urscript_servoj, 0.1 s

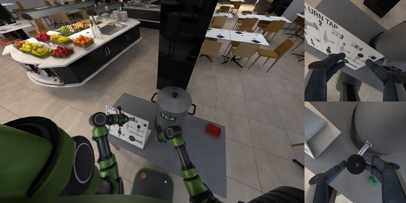R joints -29 -7 110 31 -90 78, 413 4 173, 37 3 -93, 57 -79 20, 36, tips 0 -27 144, 12 26 146, -12 25 146. L joints 30 -14 140 57 -104 95, 407 261 341, 43 -6 -90, 26 -95 19, 47, tips 0 33 145, 12 -32 147, -12 -32 147. Torso joints 771. Base. Camera 104 17 991, 61 13 -78, 22 -98 0
servoj([-0.5046, -0.1267, 1.9171, 0.5362, -1.5731, 1.3653]) # right
rq_move(183) # right
set_thumb([0.000, -0.027, 0.144]) # right
set_index([0.012, 0.026, 0.146]) # right
set_middle([-0.012, 0.025, 0.146]) # right
servoj([0.5161, -0.2525, 2.4423, 0.9967, -1.8145, 1.6565]) # left
rq_move(159) # left
set_thumb([0.000, 0.033, 0.145]) # left
set_index([0.012, -0.032, 0.147]) # left
set_middle([-0.012, -0.032, 0.147]) # left
set_torso([0.771])
set_base([0.000, 0.000, 0.0000])

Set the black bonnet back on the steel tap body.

servoj([-0.6523, -0.1403, 1.9274, 0.2322, -1.2485, 2.1010]) # right
rq_move(212) # right
set_thumb([0.000, 0.002, 0.132]) # right
set_index([0.012, 0.001, 0.137]) # right
set_middle([-0.012, 0.001, 0.137]) # right
servoj([0.5159, -0.2510, 2.4406, 0.9962, -1.8144, 1.6564]) # left
set_thumb([0.000, 0.032, 0.146]) # left
set_index([0.012, -0.031, 0.147]) # left
set_base([0.000, 0.000, -0.0003])
